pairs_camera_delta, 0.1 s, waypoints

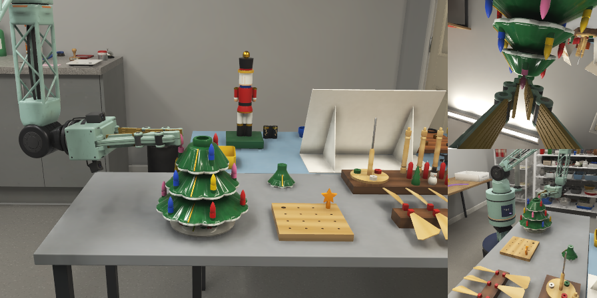R -120 -28 1062, 98 -1 -21, 20 -29 93, 11. Base. Camera 513, 1 -95 -30

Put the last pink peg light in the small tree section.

position x=+0 y=+6 z=+3 rotation rx=-0.1 ry=-0.1 rz=+1.1 grip=-11 | base forward=+0 left=+0 turn_left=+0.0
